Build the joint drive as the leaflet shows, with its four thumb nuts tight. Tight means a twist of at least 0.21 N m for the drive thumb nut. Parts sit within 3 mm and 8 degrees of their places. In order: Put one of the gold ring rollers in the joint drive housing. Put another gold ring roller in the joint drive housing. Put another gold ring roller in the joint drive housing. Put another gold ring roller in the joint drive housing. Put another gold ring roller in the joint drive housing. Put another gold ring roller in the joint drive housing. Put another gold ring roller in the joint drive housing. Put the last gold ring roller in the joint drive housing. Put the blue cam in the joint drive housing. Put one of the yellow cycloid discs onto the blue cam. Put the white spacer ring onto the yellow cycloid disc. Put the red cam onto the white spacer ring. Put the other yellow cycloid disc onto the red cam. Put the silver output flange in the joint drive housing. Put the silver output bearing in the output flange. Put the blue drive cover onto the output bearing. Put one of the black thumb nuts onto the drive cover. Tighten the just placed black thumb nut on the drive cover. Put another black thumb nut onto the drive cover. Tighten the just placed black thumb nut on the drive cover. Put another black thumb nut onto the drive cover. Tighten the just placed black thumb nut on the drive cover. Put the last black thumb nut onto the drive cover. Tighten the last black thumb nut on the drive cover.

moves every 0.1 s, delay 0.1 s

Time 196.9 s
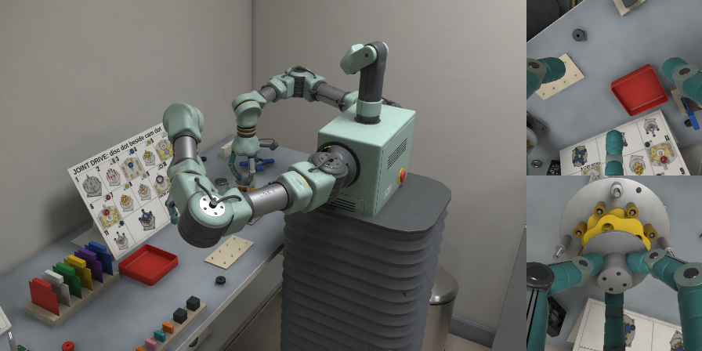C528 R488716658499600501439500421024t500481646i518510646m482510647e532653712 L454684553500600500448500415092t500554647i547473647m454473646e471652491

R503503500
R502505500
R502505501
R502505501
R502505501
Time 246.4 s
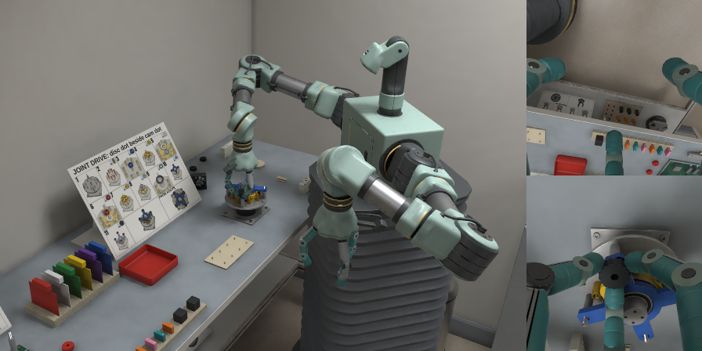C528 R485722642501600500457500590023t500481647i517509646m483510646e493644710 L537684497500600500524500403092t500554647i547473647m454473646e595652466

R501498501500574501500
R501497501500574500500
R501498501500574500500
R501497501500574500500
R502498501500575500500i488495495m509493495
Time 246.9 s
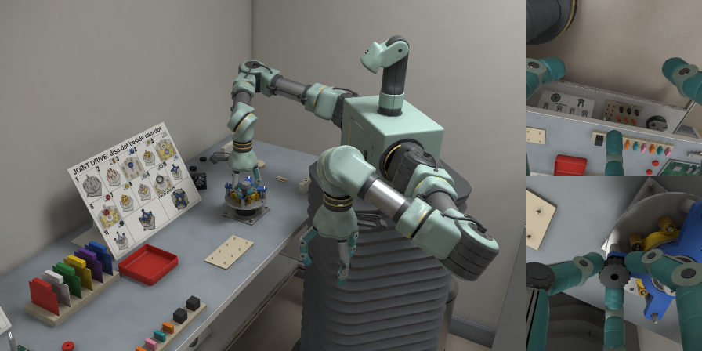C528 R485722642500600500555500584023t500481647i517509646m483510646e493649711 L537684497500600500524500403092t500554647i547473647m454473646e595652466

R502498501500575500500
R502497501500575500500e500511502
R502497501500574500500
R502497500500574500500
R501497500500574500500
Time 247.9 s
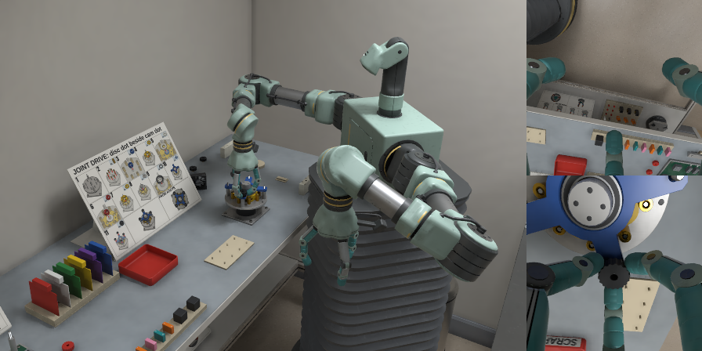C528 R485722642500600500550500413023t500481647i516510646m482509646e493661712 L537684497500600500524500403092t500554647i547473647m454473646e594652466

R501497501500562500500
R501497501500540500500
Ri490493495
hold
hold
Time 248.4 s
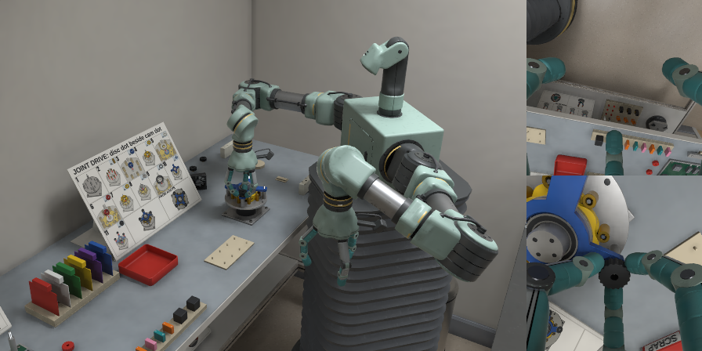C528 R486722642501600500477500403023t500481647i516510647m482510646e493665712 L537684497500600500524500403092t500554647i547473647m454473646e595652466

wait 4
R501496500
hold
hold
Rt500507497i492495496m508495496
R501496500500495500500t500502499i497498499m503498499
R501496500500477500500t500499500i501500500m499500500
R501496501500456500500t500498500i502501500m498501500
R501497501500439500500t500497500i503502500m497502500
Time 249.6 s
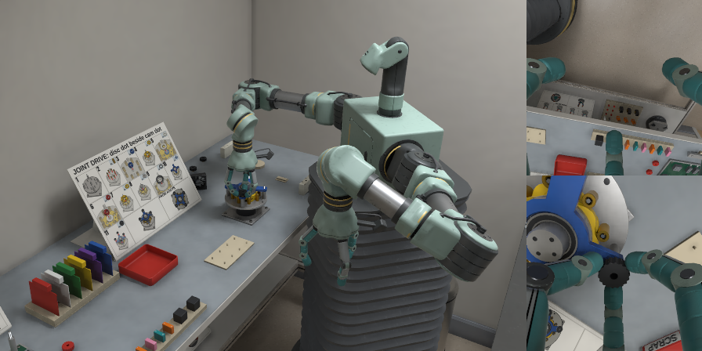C528 R485721642501600500488500401025t500479647i518510647m481510647e492664712 L537684497500600500524500403092t500554647i547473647m454473646e595652466

R501499501500430500500t500496500i504502500m496503500
R501500501499427500500m498502500
R501500501499426500500e500484498
R501499501500426500500
R501499501500426500500
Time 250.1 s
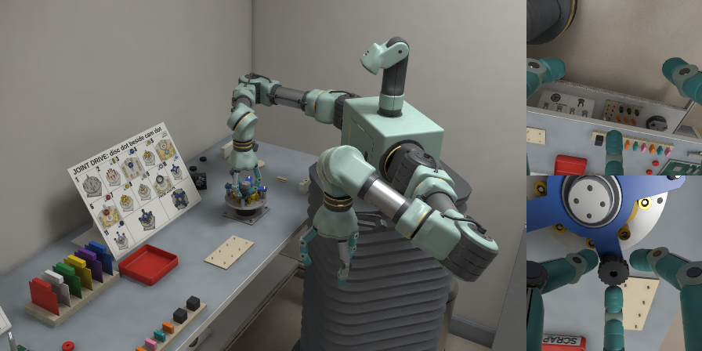C528 R485721642501600500567500425034t500475647i521512647m478512646e493659712 L537684497500600500524500403092t500554647i547473647m454473646e594652466

R501499501500426500500
R501499501500426500500
R501499501500426500500
R501499501499426500500
R501499501500426500500e500484497
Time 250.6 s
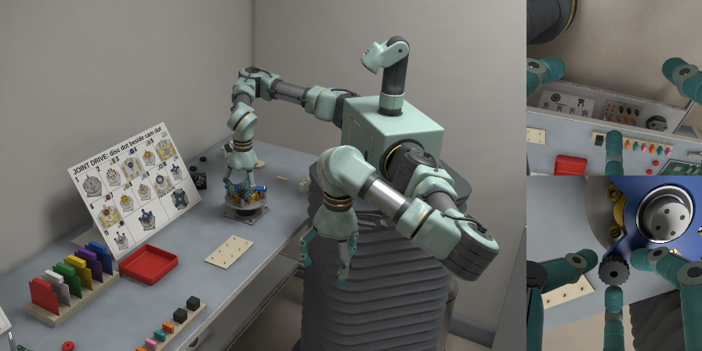C528 R485721642500600500598499517034t500475647i522512647m478512646e493653711 L537684497500600500524500403092t500554647i547473647m454473646e595652466

R501498501499426500500
R501498501500426500500
R501498500500426500500
R500499500500426500500
R500499500499426500500
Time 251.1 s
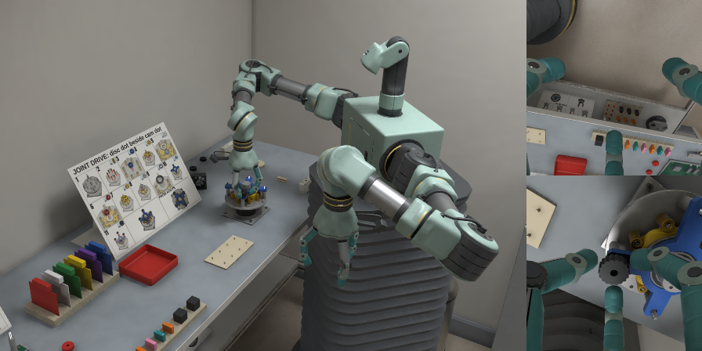C528 R486721642501600500537499593034t500475647i522512647m478512646e493647711 L538684497500600500524500403092t500554647i547473647m454473646e595652466

R501499501499426500500
R501499501499426500500e501485497
R501499501500426500500
R501499501500426500500
R501499501500426501500
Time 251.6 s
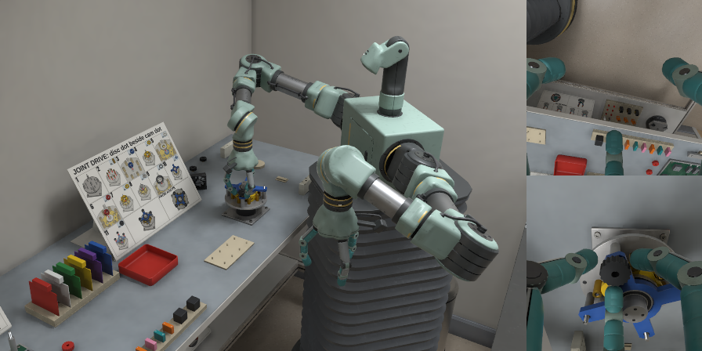C528 R486721642501600500440500580034t500475647i522512647m478512646e493642709 L537684497500600500524500403092t500554647i547473647m454473646e595652466

R501499501500426500500
R501499501500426500500
R501499501500426500500
R500499501500426500500
R501499501500430500500t500506499i495498499m504498500
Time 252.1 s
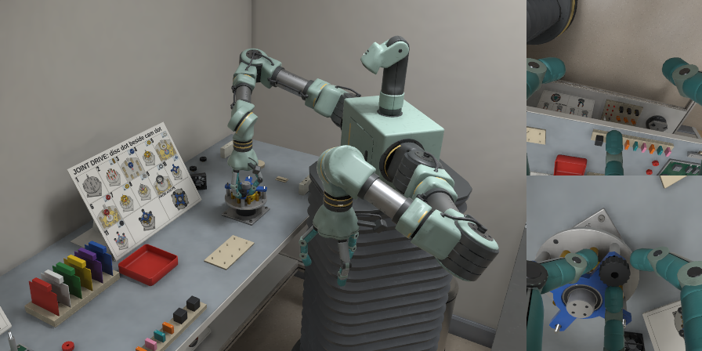C528 R485721642500600500400500491034t500475647i522512647m478512646e493638708 L537684497500600500524500403092t500554647i547473647m454473646e595652466

R501499501500448500500i495497499
R501498501500469500500t500506499i495497499m504498500
R501499501t500501500i496498500m504498500
Rt500501499i498499499m503499499
Rt500505498i495497497m507497497
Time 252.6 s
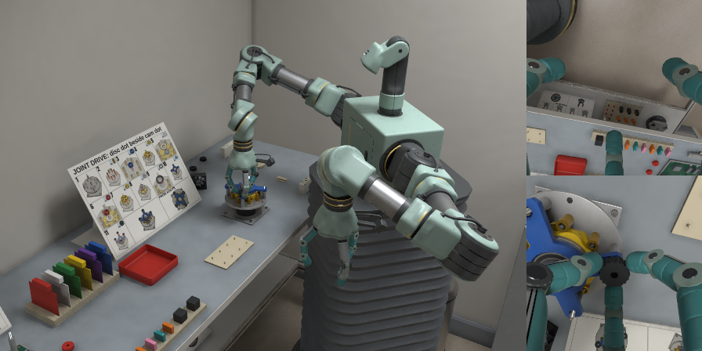C528 R486721642500600500427500431026t500480647i517510647m481510647e494635707 L537684497500600500524500403092t500554647i547473647m454473646e595652466

Rt500508497i491494495m510495495
Rt500509497i490494495m511494495
hold
hold
hold
R501500500
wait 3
R500500500500522500500e499500500
R500500500500545500500
R500500500500565500500
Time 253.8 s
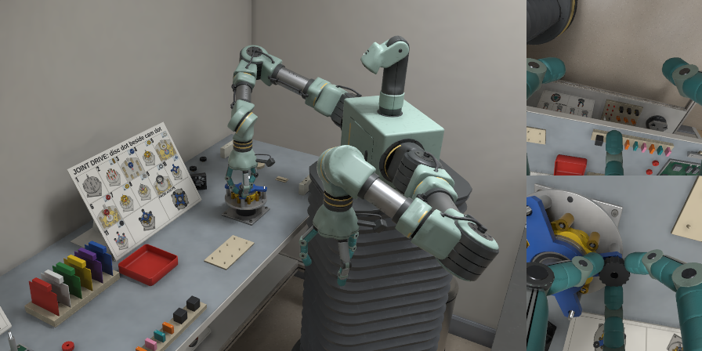C528 R485721642500600500425501433023t500481646i517509646m482510646e493635707 L537684497500600500524500403092t500554647i547473647m454473646e595652466

R501500501500572500500
R501500501500574500500
R501500501500574501500
R501500501500575501500
R501500501500575501500
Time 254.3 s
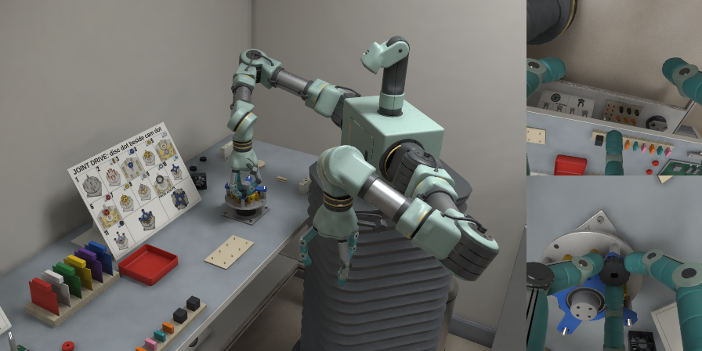C528 R485721642501600501402501520023t500481646i517509646m482510646e493639708 L537684497500600500524500403092t500554647i547473647m454473646e595652466

R501500501500575500500e499511504
R501500501500574500500
R501500501500574500500
R501501501500574500500
R501501501500575500500
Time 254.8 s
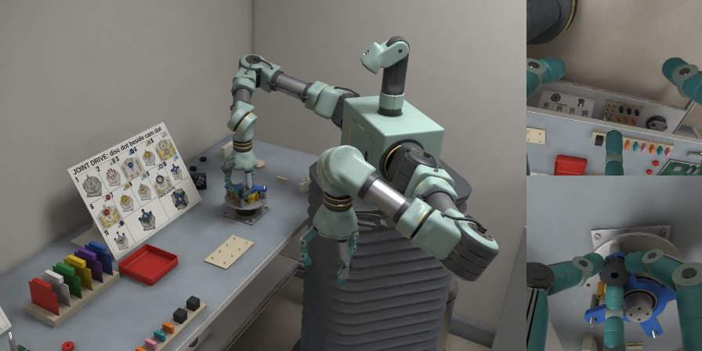C528 R485721642501600500476500597023t500481646i517509646m483510646e493645710 L537684497500600500524500403092t500554647i547473647m454473646e595652466

R501501501500575500500
R501500501500575500500
R501501501500574500500
R501501501500574500500i489496495m509493495e499513501
R502501501500574500500
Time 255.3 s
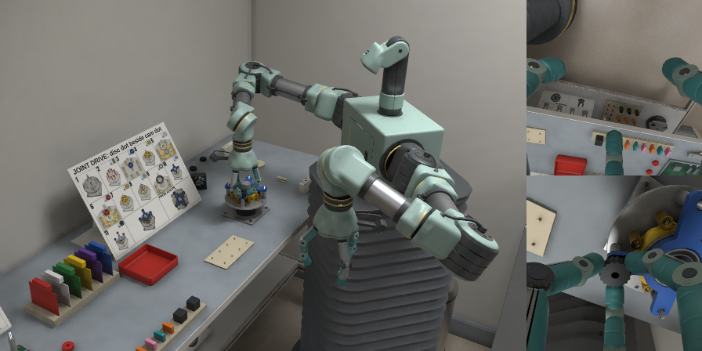C528 R485721642500600500563500578023t500481646i518509646m483510646e493650711 L537684497500600500524500403092t500554647i547473647m454473646e595652466

R502501501500574500500
R502501501500574500500
R502501501500574500500
R502501500500575500500
R502501500500575499500
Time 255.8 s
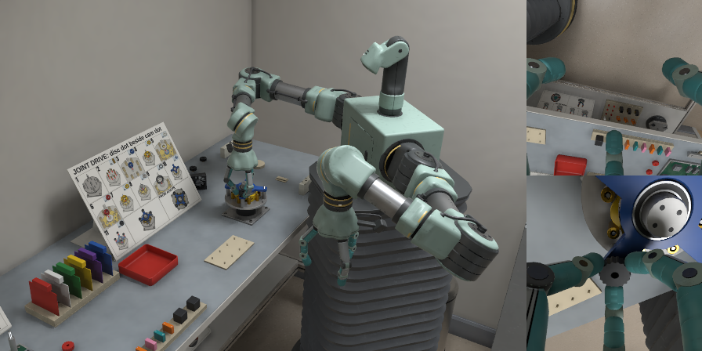C528 R485721642500600500597500478023t500481646i517509646m483510646e493656712 L537684497500600500524500403092t500554647i547473647m454473646e595652466

R501501500500575499500e499514500
R501501500500574499500
R501501500500574500500
R501501500500574500500
R501501500500571500500
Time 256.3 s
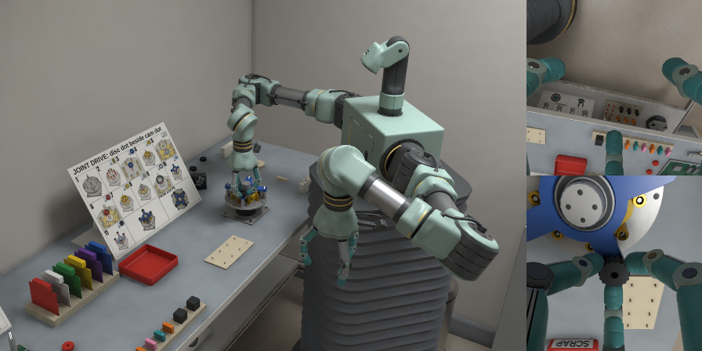C528 R485722642500600500541500409023t500481646i517509646m483509646e493661712 L537684497500600500524500403092t500554647i547473647m454473646e595652466

R501501500500552500500
hold
R501501500500511500500
hold
hold
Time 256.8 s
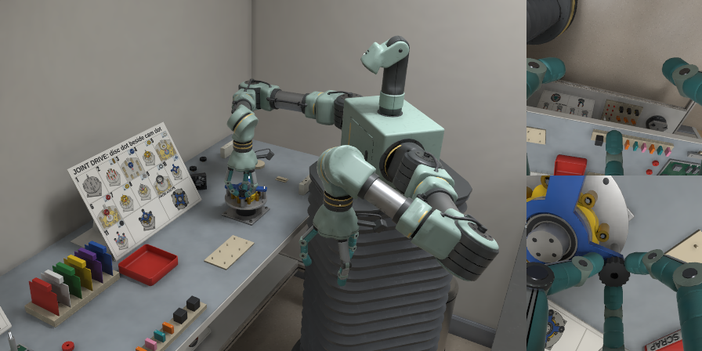C528 R485722642500600500476500403023t500481646i517509645m482509646e493665712 L538684497500600500524500403092t500554647i547473647m454473646e595652466

Rt500508496i490496496m510496496
R501499501500500500500
hold
hold
hold
R501499501500500500500
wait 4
R501500500500498500500t500504498i495497498m505497498
R501501500499494500500t500499500i499500500m501500500
R501501499499476500500t500498500i501501500m499501500
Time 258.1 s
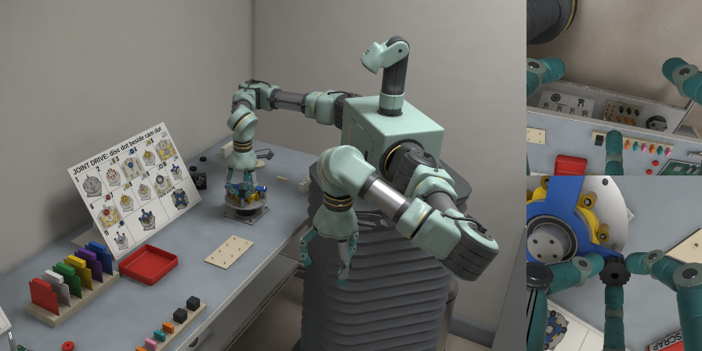C528 R485721642500600501476501403024t500481646i517510646m482510646e493665712 L537684497500600500524500403092t500554647i547473647m454473646e595652466

R501501500499455500500t500498500i503502500m498502500
R500500500500438500500t500498500m498502500
R500499501500430500500
R501499501500427500500
R501499501500426500500t500499500m499500500
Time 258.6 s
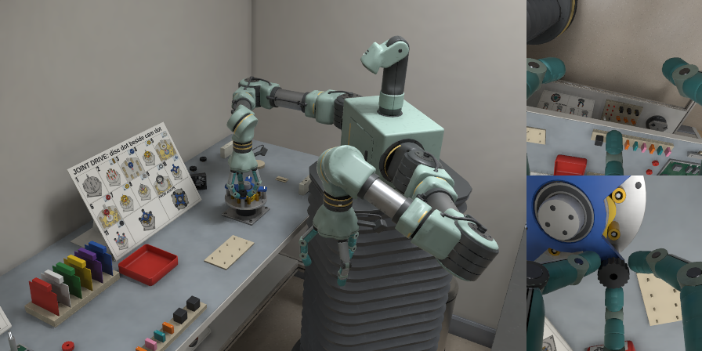C528 R485722642501600500541500409030t500477646i520512646m480512646e493661712 L537684497500600500524500403092t500554647i547473647m454473646e595652466

R501499501500426500500t500498500i501500500m499500500
R501499501500426501500e499483497
R501498501500426500500i502501500m499501500
R501498500499426500500
R501499501500426500500i501501500
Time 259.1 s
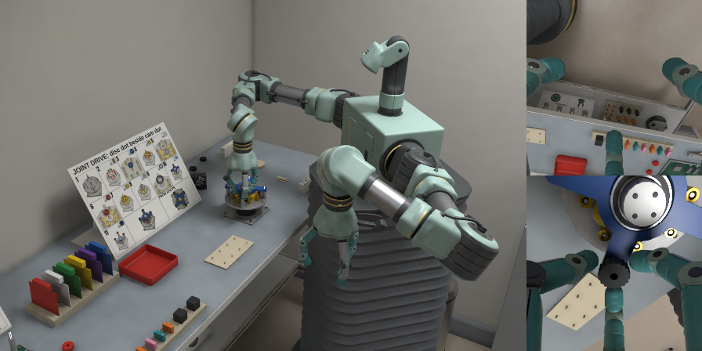C528 R485722642500600500599500487033t500475646i521512646m479512646e492655711 L537684497500600500524500403092t500554647i547473647m454473646e595651466

R501499501499426500500i500500501
R501499501500426500500
R501499501500426500500
R500499501500426500500e500484497
R501499501500426500500
